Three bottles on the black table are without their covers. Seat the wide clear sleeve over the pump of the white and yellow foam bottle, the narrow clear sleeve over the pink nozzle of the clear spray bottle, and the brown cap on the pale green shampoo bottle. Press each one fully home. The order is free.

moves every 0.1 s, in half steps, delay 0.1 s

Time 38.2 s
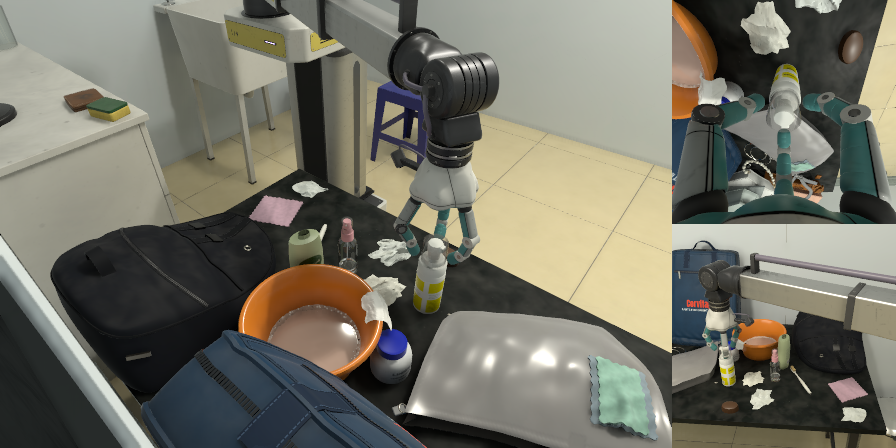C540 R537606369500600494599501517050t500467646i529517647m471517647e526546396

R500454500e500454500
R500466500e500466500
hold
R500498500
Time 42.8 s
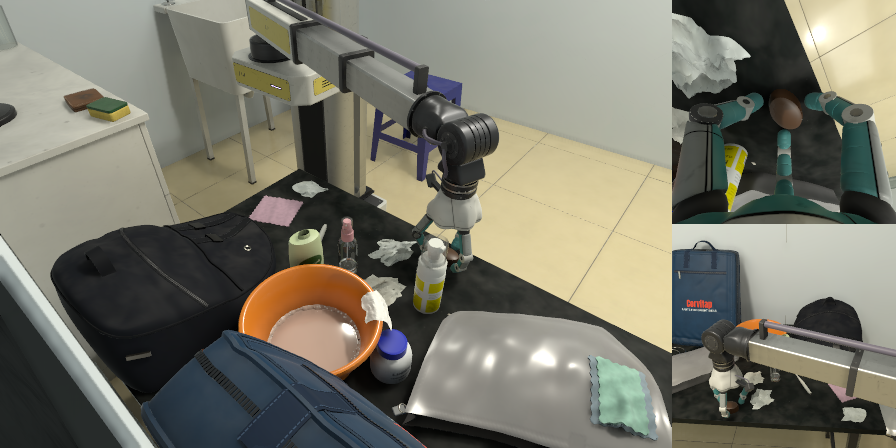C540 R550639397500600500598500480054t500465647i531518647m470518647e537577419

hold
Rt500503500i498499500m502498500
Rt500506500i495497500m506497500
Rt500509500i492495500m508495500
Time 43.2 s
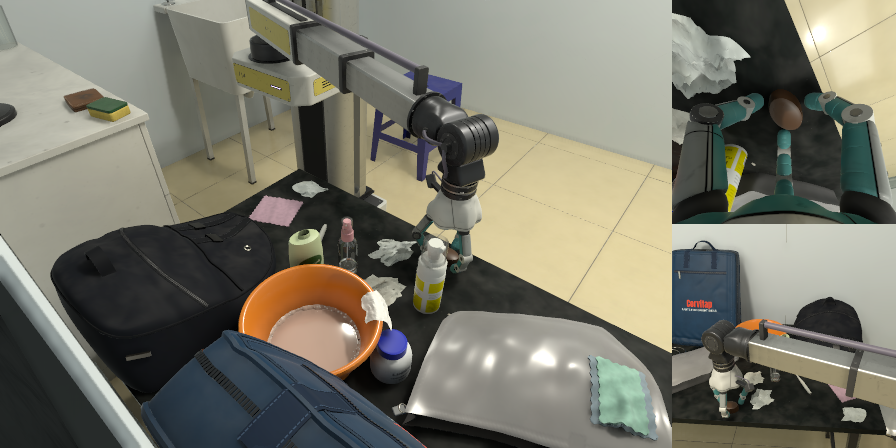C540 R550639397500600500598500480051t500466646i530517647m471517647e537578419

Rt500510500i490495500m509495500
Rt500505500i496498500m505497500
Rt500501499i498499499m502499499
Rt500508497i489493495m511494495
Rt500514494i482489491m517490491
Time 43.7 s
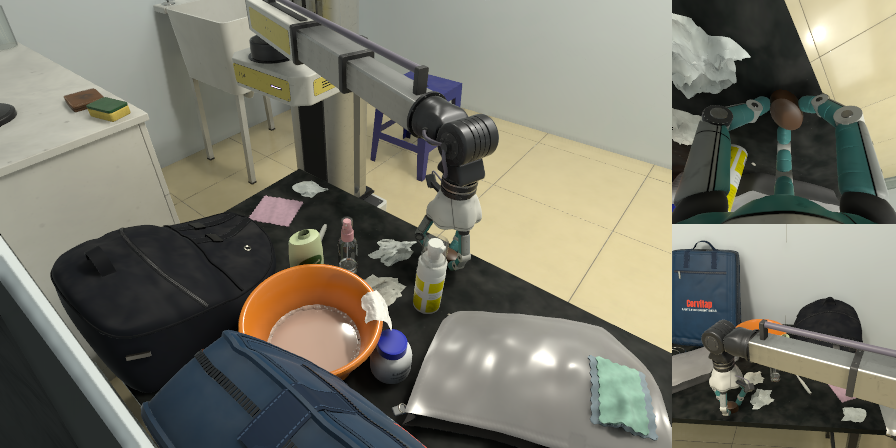C540 R550639397500600500598500480037t500474647i524514647m477513647e537578419

Rt500513495i483490492
hold
Rm515492493
hold
hold
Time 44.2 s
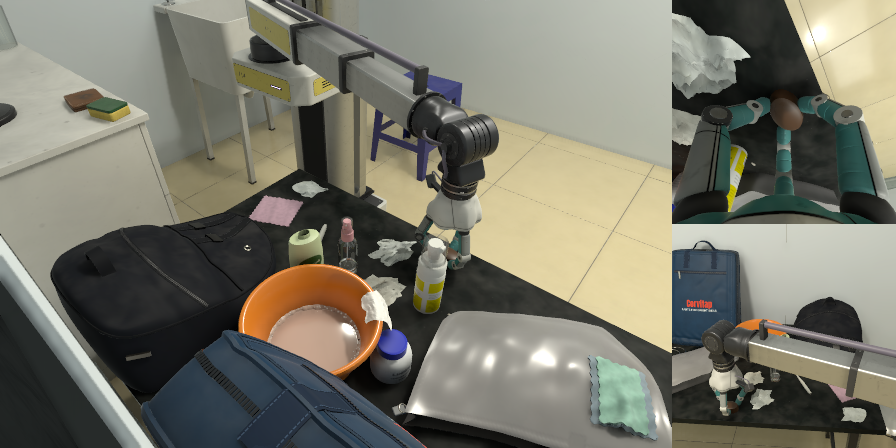C540 R550639397500600500598500480034t500475646i523513646m479512646e537578419

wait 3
R500496500
R500488500e500488500
R500474500e500474500
R500460500e500462500
R500448500e500454500
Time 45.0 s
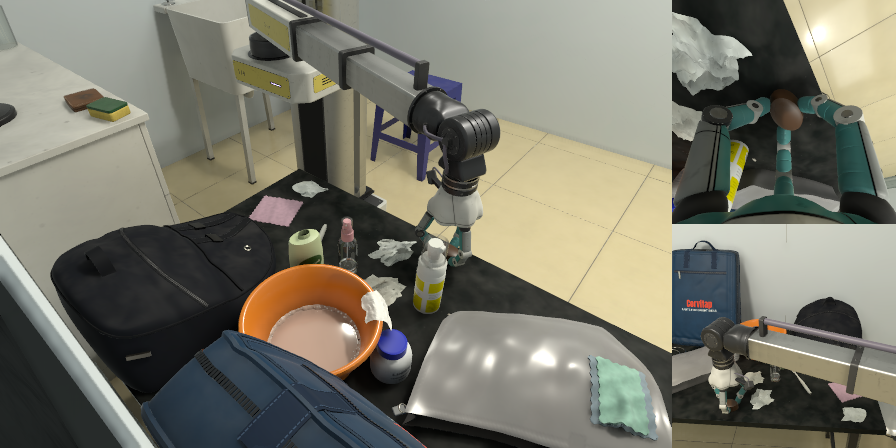C540 R550636396500600500598500480034t500475646i523513646m479512646e537575419

R500438500e500452500
R500438500e500452500
R498438501e500452500
R498436501m516493493e500452500
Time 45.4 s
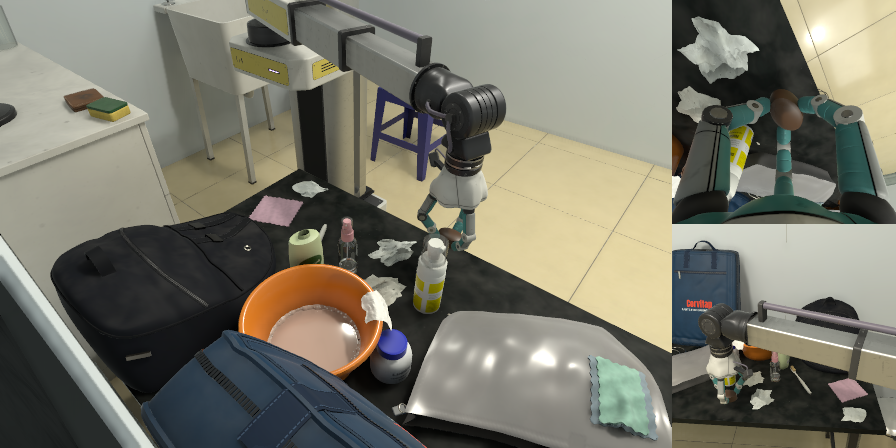C540 R550626396500600500598500480034t500475646i523513646m479512646e537566419

R500438500e500452500
R500438500e502452499
R500440500e500452500
R501440502e500452500
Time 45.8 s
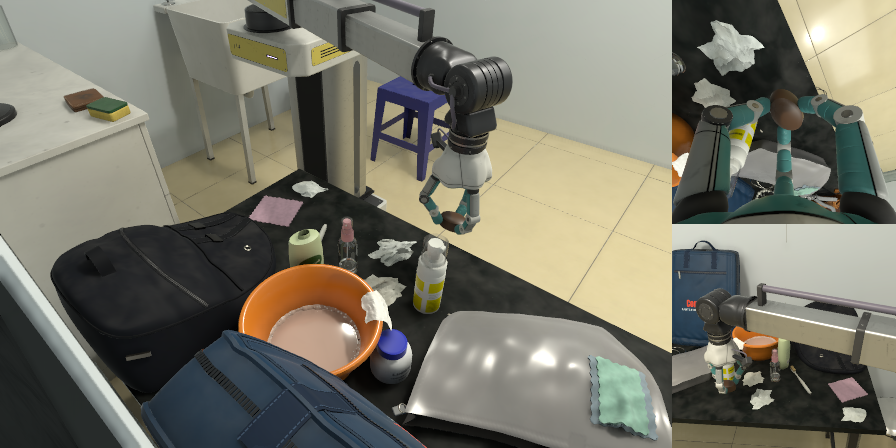C540 R550616396500600500598500480034t500475646i523513646m479512646e537556419

R500438500e500452500
R500438500e500452500
R500438500e499452498
R500444500e500452500
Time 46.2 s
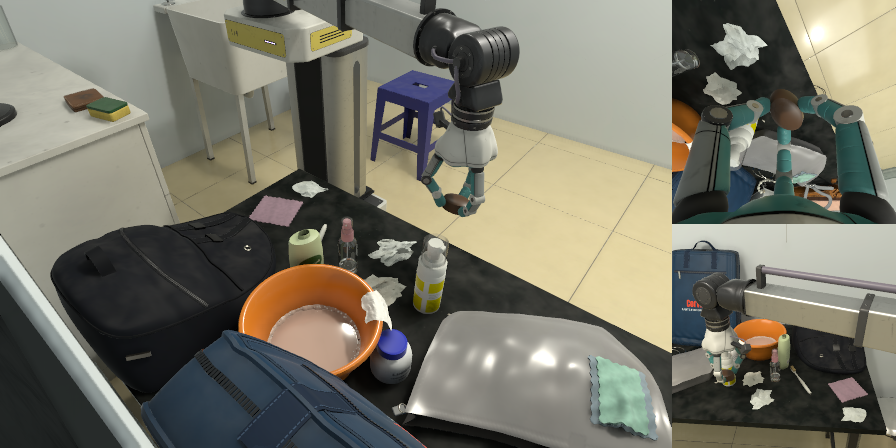C540 R550606396500600500598500480034t500475646i523513646m479512646e537546419

R500456500e500456500
R498472501e500474500
hold
hold
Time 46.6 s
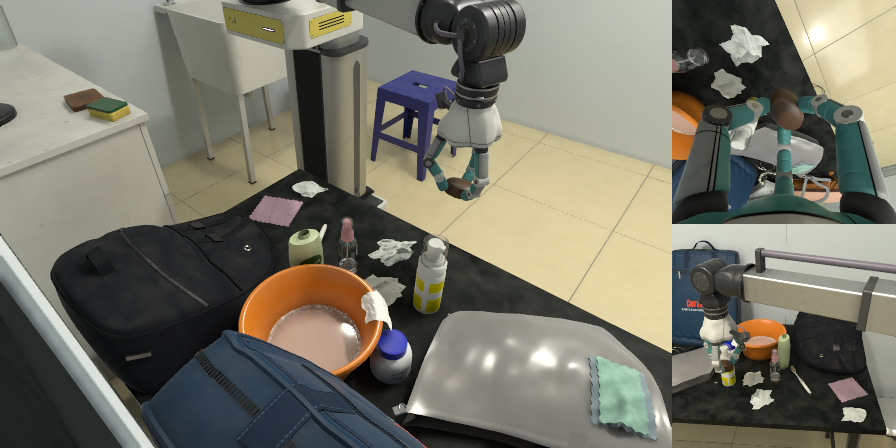C540 R550599397500600500598500480034t500475646i523513646m479512646e537537419

R500502500
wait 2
R485500497500492500500
R468500492500482500500
R448500485500472500500
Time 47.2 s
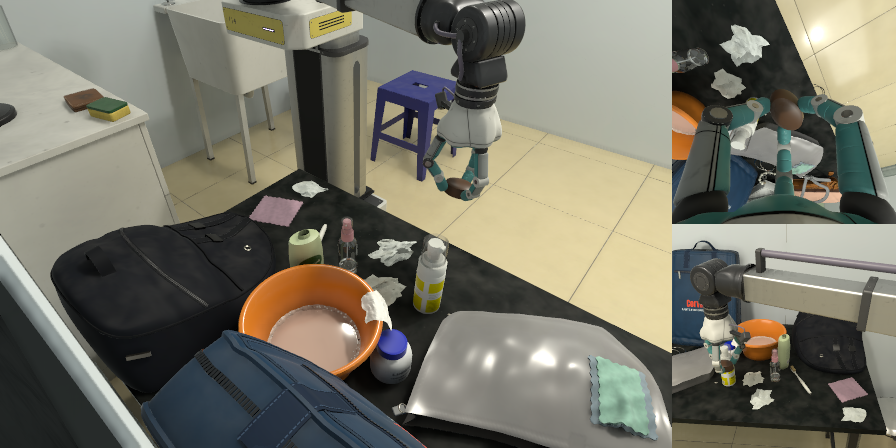C540 R549599396500600500598500482034t500475646i523513646m479512646e536537419

R435500482500466500500i483490492m515493494
R428500482500462500500
R428500482500462500500
R428500482500460500500
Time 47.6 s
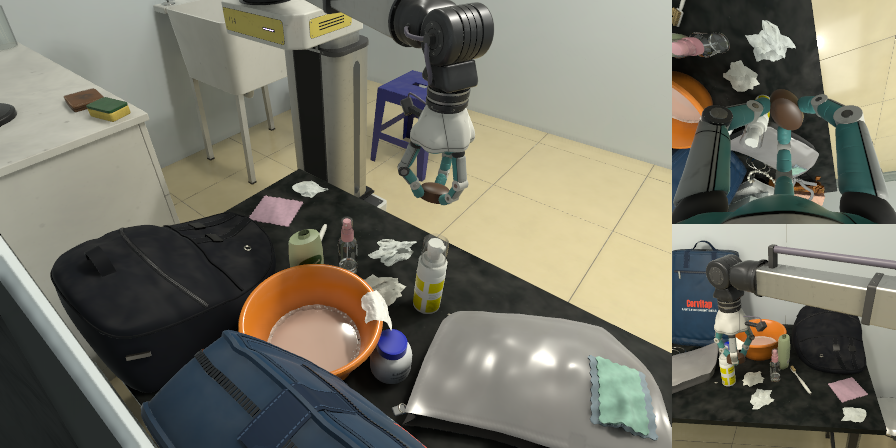C540 R537599393500600500600500504034t500475646i523513646m479512646e526537416

R428500480501460502500t500513495i482490491m516492493
R430500481501462502500t500514494i481489490m517492492
R430500481500462500500
R428500482500462500500
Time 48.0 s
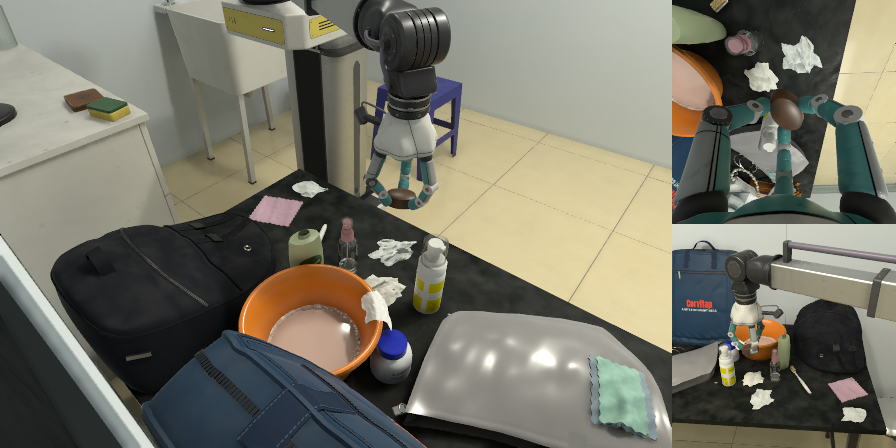C540 R523599389500600500595500531034t500476646i523513646m479512646e513537413

R427500481500460500500
R430500481498460501500
R430500481498460501500
R428500482500462500500t500515494i480488490m518491491
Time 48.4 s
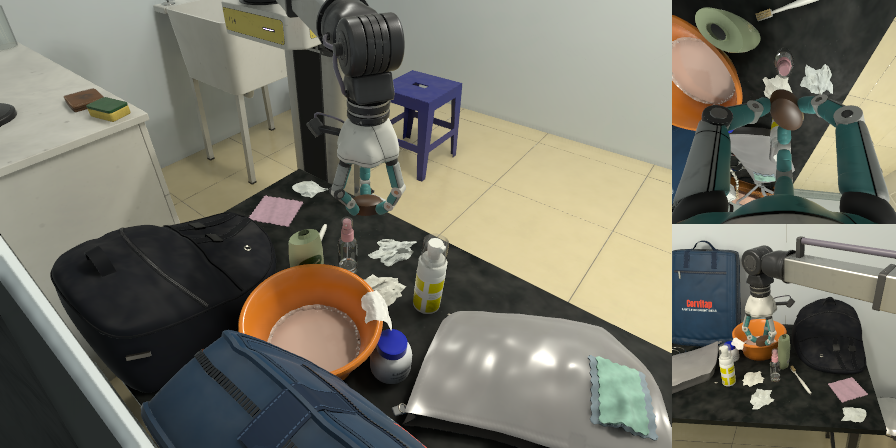C540 R509599385500600500583500555033t500476646i523513646m479512646e500537409

R427500481501462502500
R430500481500462500500
R432500482500462500500
R441500485500468500500
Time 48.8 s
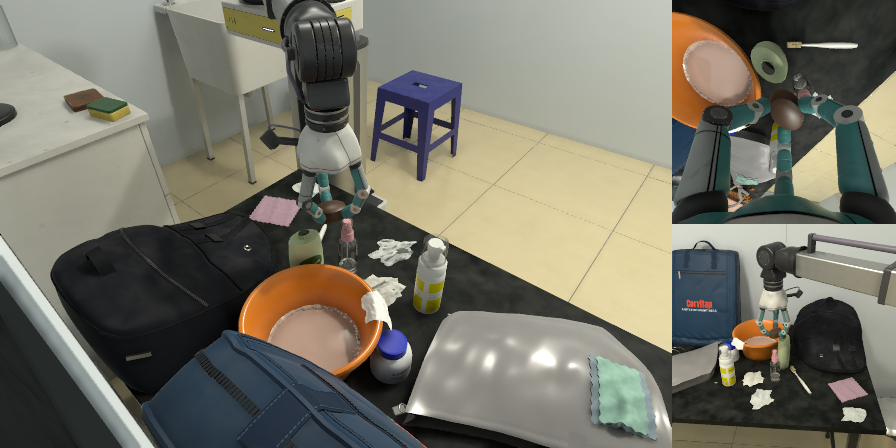C540 R494599382500600500565500576033t500476646i523513646m479512646e488537406

R453500488500474500500
R475500494
hold
hold
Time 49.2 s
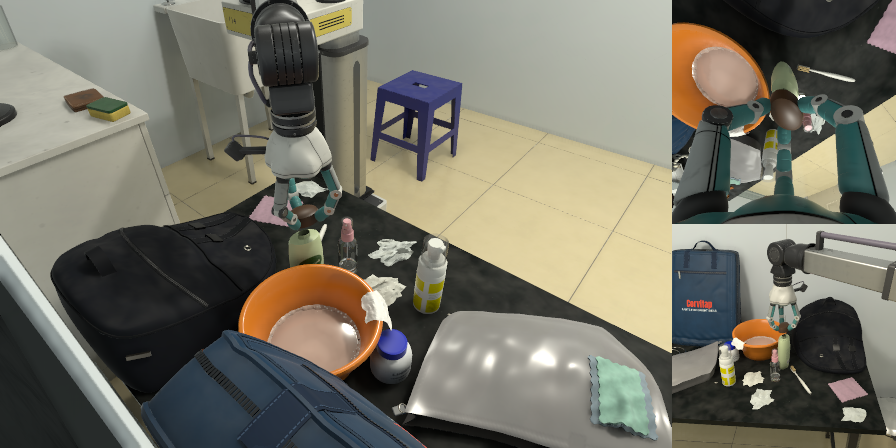C540 R485599379500600500551500586033t500476646i523513646m479512646e479537404

hold
hold
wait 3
R500502500
hold
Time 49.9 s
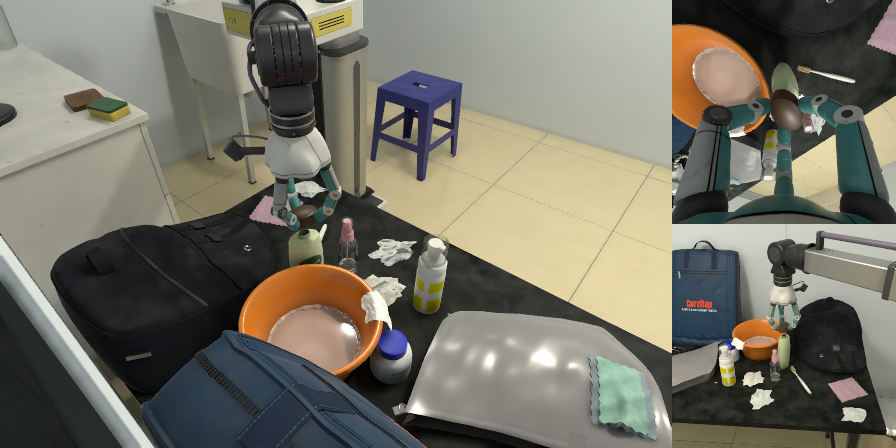C540 R485599379500600500551500586033t500476646i523513646m479512646e479537404

R500504500
R500504500
R500506500
R500506500
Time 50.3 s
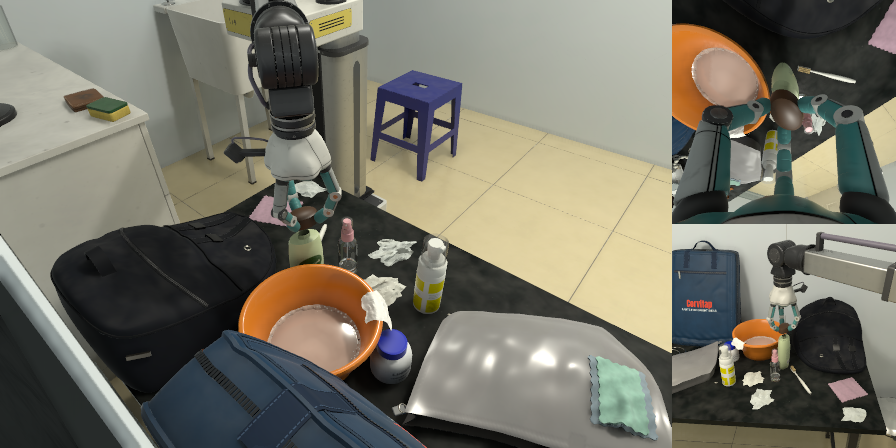C540 R485600379500600500551500586033t500476646i523513646m479512646e479538404

R500506500
R500508500
R500508500
R498510501
